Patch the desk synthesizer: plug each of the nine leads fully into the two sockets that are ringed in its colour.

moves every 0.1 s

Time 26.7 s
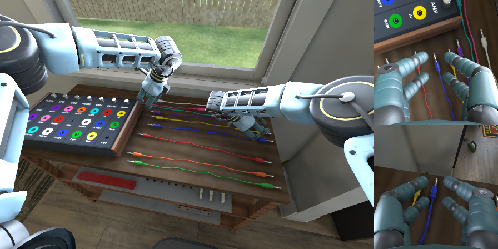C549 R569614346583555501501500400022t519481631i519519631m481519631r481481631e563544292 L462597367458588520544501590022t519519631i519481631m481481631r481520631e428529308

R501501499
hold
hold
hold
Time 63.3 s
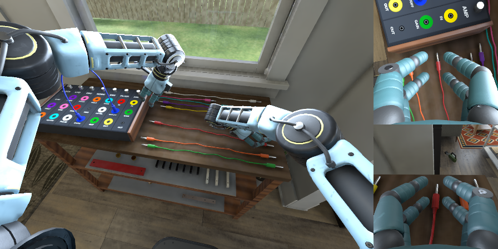C549 R575625342591538484483500401021t519481631i519519631m481518631r481482631e556563293 L463597370457588518538500592022t519519631i519481631m481481631r481519631e431532310

R506519497500500495500
hold
hold
hold
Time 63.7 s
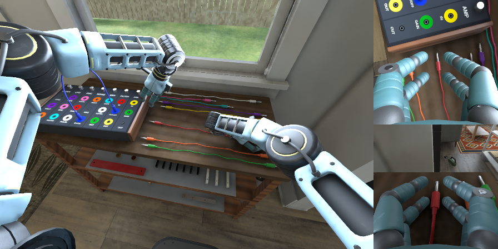C549 R577630342593534484483500402021t519481631i519519631m481518631r481482631e555571292 L463597370457588518538500592022t519519631i519481631m481481631r481519631e431532310

Rm500501500
hold
Rt500505500i500495500m500495500r500505500
hold
Rt500505500i500495500r500505500
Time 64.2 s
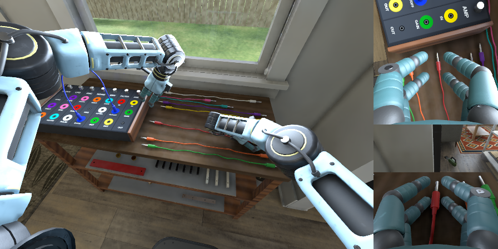C549 R577630342593534484483500401013t519486631i519515631m481516632r481485631e555571292 L463597370457588518538500592022t519519631i519481631m481481631r481519631e431532310

Rt500505500i500495500m500494500r500506500
Rt500505500i500495500m500494500r500506500
Rt500505500i500495500m500496500r500501500
Rt500505500i500495500m500498499
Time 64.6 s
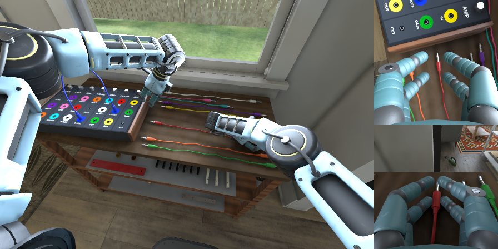C549 R577629342593534484483500401003t519491631i519510631m481514633r481487632e555571292 L463597370457588518538500592022t519519631i519481631m481481631r481519631e431532310

Rt500505500i500495500r500500499
Rt500501499i500499499m500495498r500504498
Rt500508496i500486493m500481492r500518493
Rt500520487i500469478m500463477r500535478
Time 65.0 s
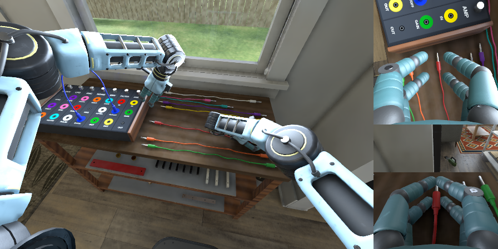C549 R577629342593534484483500401000t519494630i519506630m481513632r481489631e555571292 L463597370457588518538500592022t519519631i519481631m481481631r481519631e431532310

Rt500524484i500464472m500458470r500540471
Rt500518489i500472481m500465479r500532480
Rt500511494i500481488m500473486r500524487
R501497499t500504497i500491494m500482492r500515493
R501491499t500497500i500501499m500492497r500505498
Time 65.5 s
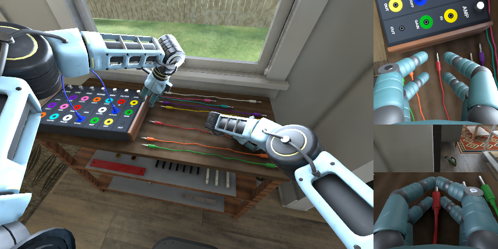C549 R577629342593534484483500401000t519494629i519506629m481513632r481489631e555571292 L463597370457588518538500592022t519519631i519481631m481481631r481519631e431532310

R501489498
R500491498i500501500
hold
Rt500513493i500480488m500472485r500527486
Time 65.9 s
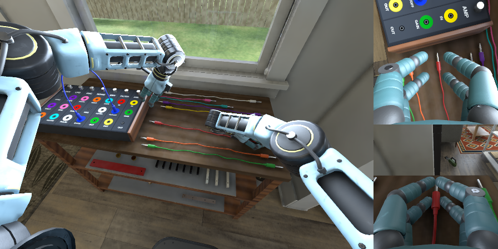C549 R577627342593534484483500401000t519492629i519507629m481513632r481487631e556568292 L463597370457588518538500592022t519519631i519481631m481481631r481519631e431532310

Rt500525482i500464470m500456466r500543467
Rt500528479i500462463m500453458r500547459
Rt500521485i500468473m500458467r500542468
Rt500515491i500475481m500464476r500535477
R501499498t500509494i500483488m500471483r500528484
Rt500503498i500492495m500480490r500519491
Rt500497501i500502500m500489496r500510496
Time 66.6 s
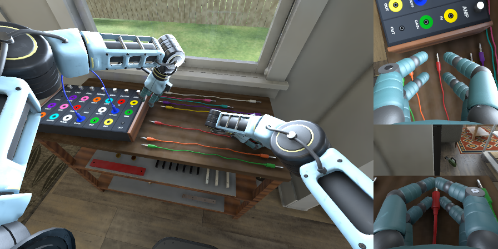C549 R577627342593534484483500401000t519493627i519505627m481512632r481488631e556568292 L463597370457588518538500592022t519519631i519481631m481481631r481519631e431532310

Rt500495502i500506502m500493497r500506498
hold
Rt500504499i500494497m500483493r500516493
Rt500520489i500472481m500464477r500536477
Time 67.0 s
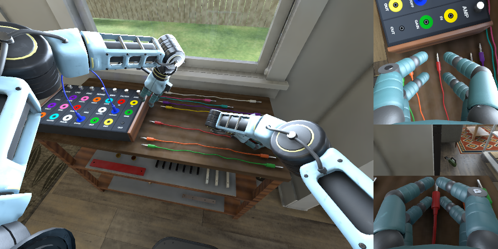C549 R577627342593534484483500401000t519492628i519506628m481512632r481488632e556568292 L463597370457588518538500592022t519519631i519481631m481481631r481519631e431532310

Rt500531477i500459461m500452456r500548456
Rt500517489i500472480m500462473r500538474
Rt500484504i500508502m500495499r500505499
Ri500518505m500493499r500506499
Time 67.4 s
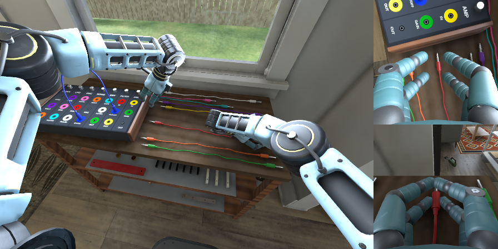C549 R577627342593534484483500401000t519489629i519504626m481513632r481488632e556568292 L463597370457588518538500592022t519519631i519481631m481481631r481519631e431532310

Rm500491498r500509499
Rt500494501i500513504m500487496r500512497
Rm500485494r500515495
Rt500501500m500483492r500517492
Ri500501500
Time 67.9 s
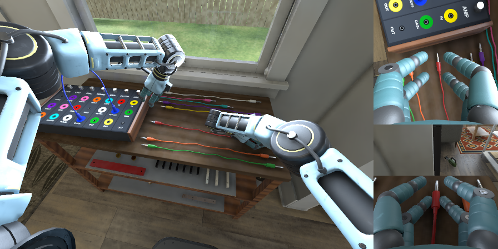C549 R577627342593534484483500401025t519479631i519520631m481512633r481488633e556568292 L463597370457588518538500592022t519519631i519481631m481481631r481519631e431532310

hold
Ri500499500m500496497r500504497
Ri500499500m500493496r500507495
Rm500491495r500508495
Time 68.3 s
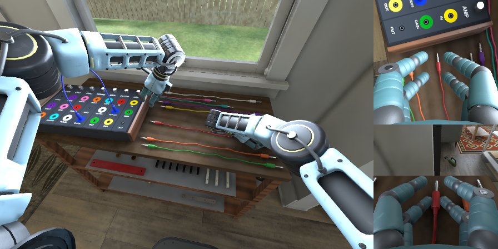C549 R577627342593534484483500401024t519480631i519520631m481513632r481487632e556568292 L463597370457588518538500592022t519519631i519481631m481481631r481519631e431532310

Rm500487494r500511494
Rm500485493r500514494
Rm500483493r500517493
R501496498501500503500 L502502498501500502500
R501492498501500508500 L505507497503500506500
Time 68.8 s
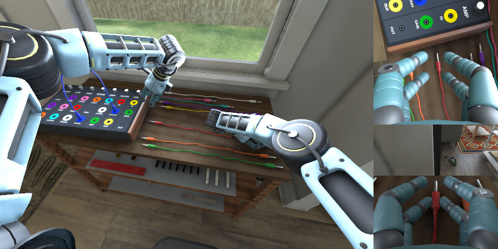C549 R577626342592536484483500401023t519480631i519520631m481512631r481487631e557567292 L464598370456588518538500592022t519519631i519481631m481481631r481519631e431532310

R502486499502500515500 L511516495505500513500
R502480499504500523500 L517526492508500520500
R502475499505500529500 L521534490510500526500
R501472498506500532500 L523538489512500528500
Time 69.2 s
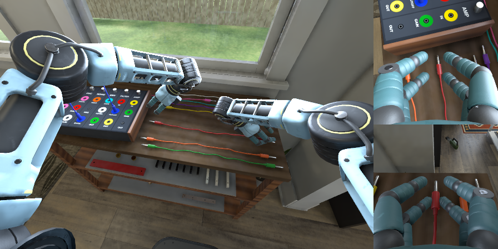C549 R577621342580558486483500401023t519480631i519520631m481512631r481487631e569556293 L468606368438574525538501593022t519519631i519481631m481481631r481519631e442536312

R500473498506501530500 L521534490511500526500
R500477499505501525500 L517526492509501520500
R500484499503500518500 L512517494506501513500
L506509496504501507500
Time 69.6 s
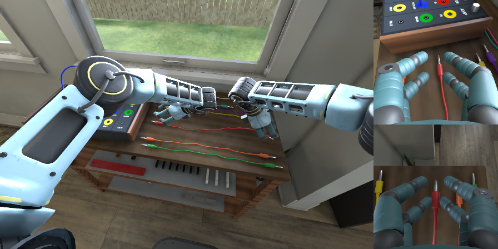C549 R576615342562578490483501401023t519480631i519520631m481512631r481487631e582546288 L473614366423556531538500593022t519519631i519481631m481481631r481519631e457546312

hold
R499498499
hold
R499499499500501500500
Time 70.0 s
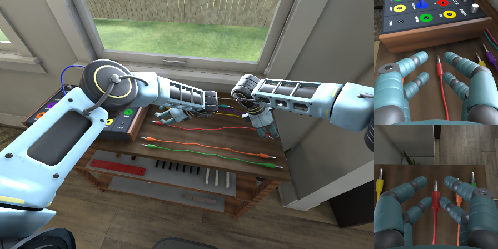C549 R576614342560579490483500401023t519480631i519520631m481512631r481487631e584546287 L473615366422554532538500592022t519519631i519481631m481481631r481519631e459547312

R500499499
hold
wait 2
L498500499
hold
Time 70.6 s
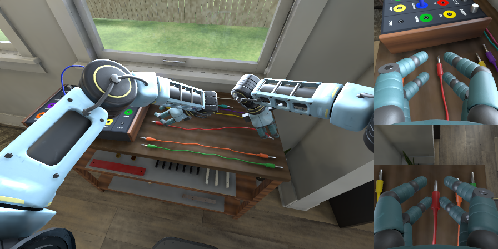C549 R576614342560579489482500402023t519480631i519520631m481512631r481487631e584546288 L473615366423554532538500592022t519519631i519481631m481481631r481519631e459547312

hold
hold
hold
L495507503502500505500i500501500r500499500
L491515508504500510500
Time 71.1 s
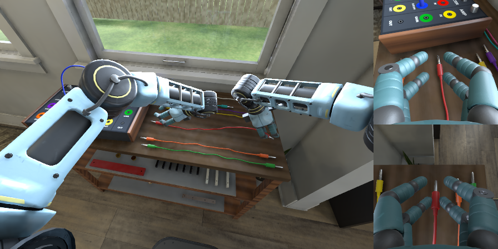C549 R576614342560579489482500402023t519480631i519520631m481512631r481487631e584546288 L473615366422553533538500592022t519519631i519481631m481481631r481519631e460547312

Re498502501 L487526513506500515500e518547495
L486532514507500517500e519559491
L489533510506501514500e514558489
R499499499 L493529505504501509500e512548488
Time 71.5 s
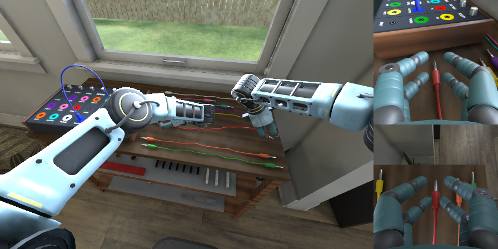C549 R576614342560579489483500402023t519480631i519520631m481512631r481487631e584546287 L469624371414538535538500593021t519519631i519482631m481481631r481518631e465563309

L496519501e506530491
hold
hold
hold
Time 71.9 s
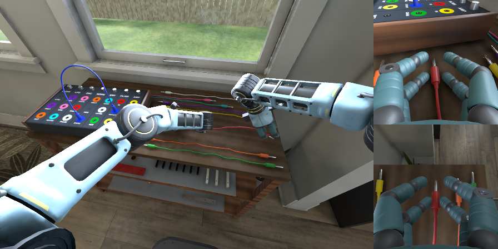C549 R576614342560579489482500402023t519480631i519520631m481512631r481487631e584546288 L468629371413534536538500592021t519519631i519482631m481481631r481518631e466570308

hold
hold
L499499498t500495500i500506500m500505500r500495500
hold
Lt500495500i500506500m500505500r500495500
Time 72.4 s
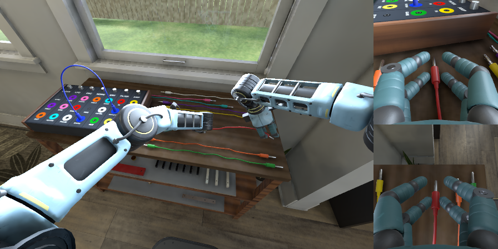C549 R576614342560579489482500402023t519480631i519520631m481512631r481487631e584546288 L468629371413534536539500592014t519515631i519485631m481484631r481515631e466570308

Lt500495500i500506500m500505500r500495500
Lt500495500i500506500m500505500r500495500
Lt500495500i500506500m500501500r500500499
Lt500495500i500506499r500500499
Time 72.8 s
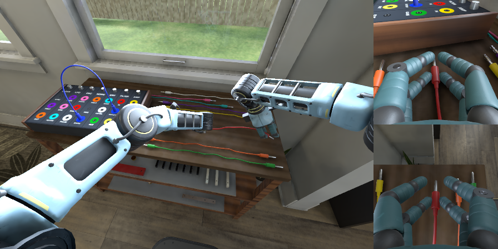C549 R576614342560579489482500402023t519480631i519520631m481512631r481487631e584546288 L468629371413534536539500592002t519510631i519492631m481486632r481513632e466570308

Lt500495500m500500499
Lt500497499i500506498m500508497r500493498
Lt500486492i500523487m500526487r500475488
Lt500491494i500516491m500519491r500482492
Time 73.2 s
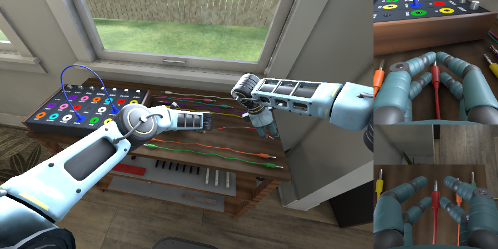C549 R576614342560579489482500402023t519480631i519520631m481512631r481487631e584546288 L468629371413534536539500592000t519506631i519495631m481488631r481512631e466570308

Lt500498498i500505497m500508497r500493497
Lt500500499i500502498m500506498r500495498
Lt500500499m500506498
L499496499t500499500r500494498
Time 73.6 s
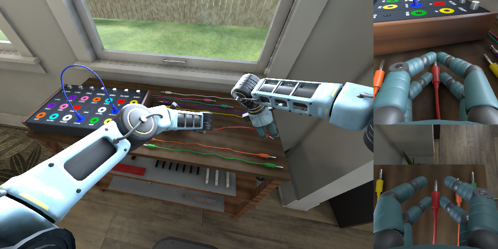C549 R576614342560579489482500402023t519480631i519520631m481512631r481487631e584546288 L468629371413534536538500592000t519508630i519495630m481488631r481513631e466570308

L499491499t500499500
L499488499
hold
hold
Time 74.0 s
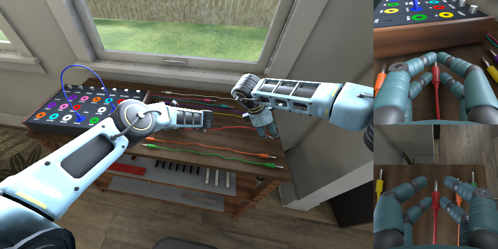C549 R576614342560579489482500402023t519480631i519520631m481512631r481487631e584546288 L468626371413534536539500592000t519508630i519495630m481488631r481513631e465567309

Li500503499
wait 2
Lt500512501i500487501m500505500r500494500
Lm500507499r500490500
Li500487501m500510499r500489500
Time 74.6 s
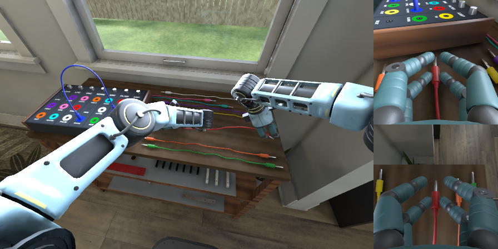C549 R576614342560579489482500402023t519480631i519520631m481512631r481487631e584546288 L468626371413534536539500592012t519516631i519487631m481487632r481513632e465567309

Lm500513496r500487498
Lm500516494r500485495
Lm500517492r500484493
hold
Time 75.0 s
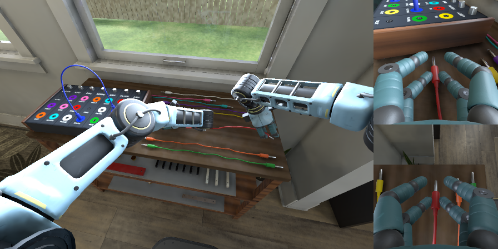C549 R576614342560579489482500402023t519480631i519520631m481512631r481487631e584546288 L468626371413534536539500592023t519520631i519481631m481488633r481512634e465567309

hold
hold
R496489499501500504500 L499488498500500499500
R492477499501500508500 L500477497499499498500
R486462499502500513500 L501462493498498491500
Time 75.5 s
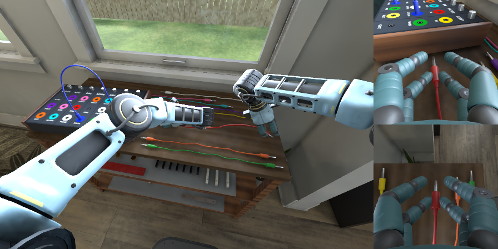C549 R575610342556582490482500402023t519480631i519520631m481512631r481487631e585544287 L468622371414535536538500592023t519520631i519480631m481488633r481512634e464564310

R481451499503500517500 L503453488495496483500
R475442500504500520500 L506446482493494474500
R469437501504500523500 L508443477490492466500
R462436502505500525500 L510441474489491462500e448446499
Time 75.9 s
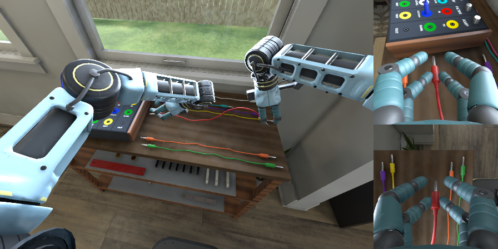C549 R566592343536593494483500402023t519480631i519520631m481512631r481487631e589537283 L470606365426561527532497595023t519520631i519480631m481488633r481512634e451548313

R456438503505500525500 L509440473488491459500e445452494
R450442505505500525500 L506439472489491458500
R446445506505500525500 L501438471490490458500
R441450507505500524500 L491435471493489458500
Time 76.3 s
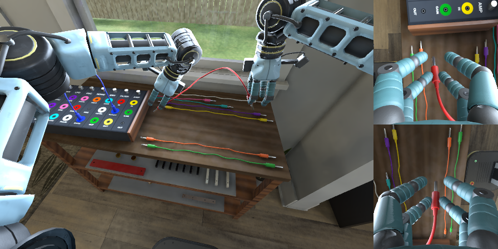C549 R550574345509600500482501402023t519480631i519520631m481512631r481487631e588532282 L473588356459590512521496598023t519520631i519480631m481488633r481512634e432534311

R439453507505500523500 L482432470495488458500
R438456507505500523500 L471430469498487458500
R438458507504500523500 L463429469500486460500
R441460506504500522500 L458431470502486462500
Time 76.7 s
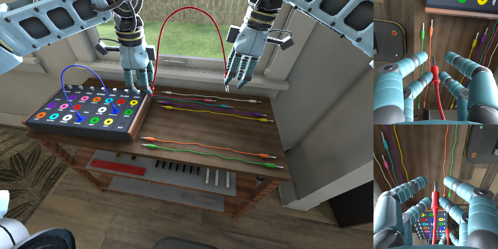C549 R529560348484599505482502402023t519480631i519520631m481512631r481487631e581529284 L465566347502600508504492600023t519520631i519480631m481488633r481512634e407531301

R446464506504500520500 L458436472502487466500
R457471505504500516500 L465448477502489473500
R469478503503500512500 L475461483501492480500
R482487502502500508500 L486477489501495488500
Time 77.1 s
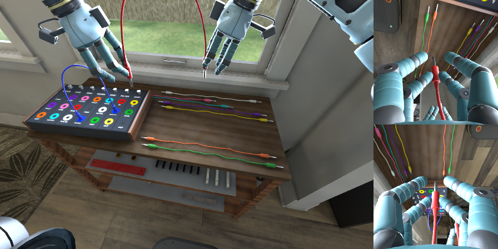C548 R515550350468594508482502402023t519480631i519520631m481512631r481487631e574527286 L455550341530594513490490599023t519520631i519480631m481488633r481512634e391535288

hold
hold
hold
L500498499499500500500
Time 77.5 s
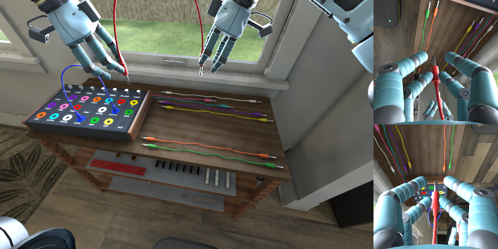C549 R513549350465593508482502402023t519480631i519520631m481512631r481487631e572527286 L454548340533593513488490599023t519520631i519480631m481488633r481512634e388536286

hold
R501499498
hold
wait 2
L503499498
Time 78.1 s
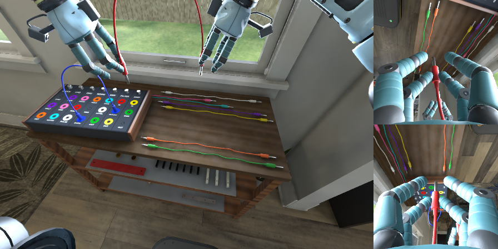C549 R513549350465593508482502402023t519480631i519520631m481512631r481487631e572527286 L454548340533594513488491599023t519520631i519480631m481488633r481512634e389536286

hold
hold
hold
hold
hold
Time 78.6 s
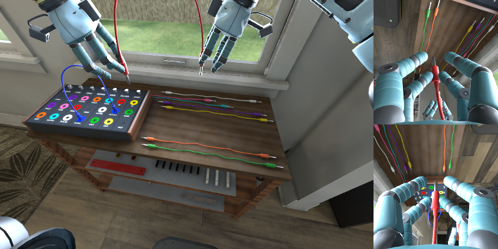C549 R513549350465593508482502402023t519480631i519520631m481512631r481487631e572527286 L454548340533594513488491599023t519520631i519480631m481488633r481512634e389535286

B501504500
B503512500
B506520500
B508529500
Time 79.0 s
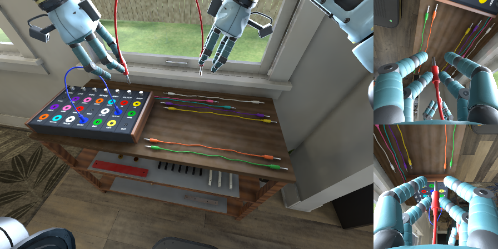C548 R513549350465593509482502402023t519480631i519520631m481512631r481487631e573527286 L454548340533594513488491599023t519520631i519480631m481488633r481512634e389535286

B510537500
B512543500
B514549500
B515554500
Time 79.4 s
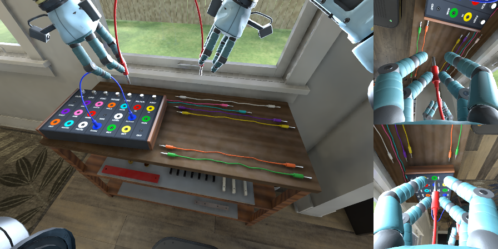C548 R513549350465593509482502402023t519480631i519520631m481512631r481487631e575527285 L454548340533594513488491599023t519520631i519480631m481488633r481512634e391535285

L500500499 B516558500
B517560500
B517562500
B517562500
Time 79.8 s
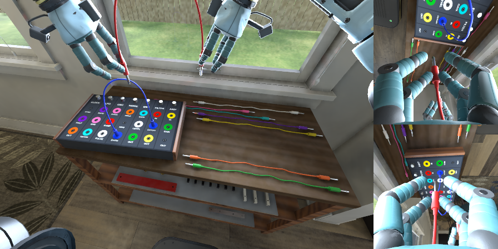C549 R513549350465593508482502402023t519480631i519520631m481512631r481487631e575527285 L454548340533594513488491599023t519520631i519480631m481488633r481512634e392535285

B517561500
B516559500
B515555500
B514550500
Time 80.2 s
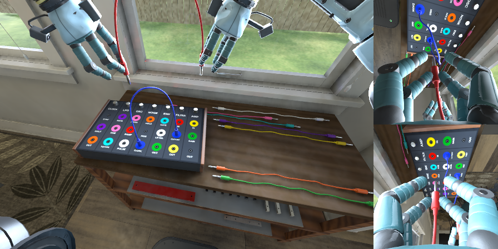C549 R514549350465593508482502402023t519480631i519520631m481512631r481487631e576527285 L455548340533593513488491599023t519520631i519480631m481488633r481512634e392535285

B513544500
B511537500
B508530500
B506522500
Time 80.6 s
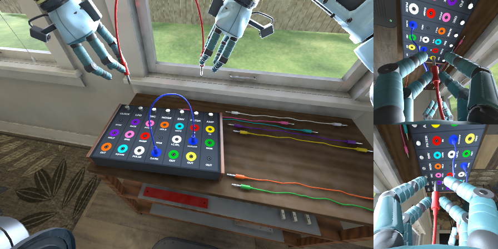C549 R514549350465593508482502402023t519480631i519520631m481512631r481487631e575527285 L455548339533594513488491599023t519520631i519480631m481488633r481512634e391535285

L502498497501500500500 B503513500
hold
hold
hold
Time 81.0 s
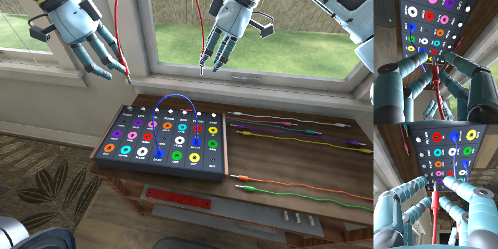C548 R514549350465593509482502402023t519480631i519520631m481512631r481487631e573527286 L455548339533593513488490599023t519520631i519480631m481488633r481512634e389535286

hold
hold
hold
hold
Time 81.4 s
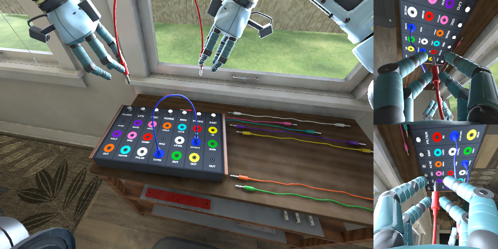C549 R513549350465593508482502402023t519480631i519520631m481512631r481487631e573527286 L454548340533593513488490599023t519520631i519480631m481488633r481512634e389536286

hold
hold
hold
hold
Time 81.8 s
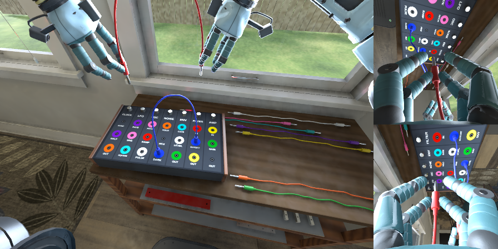C549 R513549350465593508482502402023t519480631i519520631m481512631r481487631e572527286 L454548340533593513488490599023t519520631i519480631m481488633r481512634e389535286

R501510498 L500510499
R501523498 L501523498
R502541498 L501541498
R502555499 L502554499
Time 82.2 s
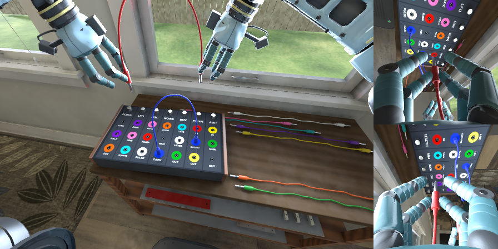C548 R514558350465593509482502402023t519480631i519520631m481512631r481487631e575530287 L454556340533593513488490599023t519520631i519480631m481488633r481512634e387538285

R502564499 L502564499
R502568498 L501568498
R502569498 L501569497
R502570497 L501569497
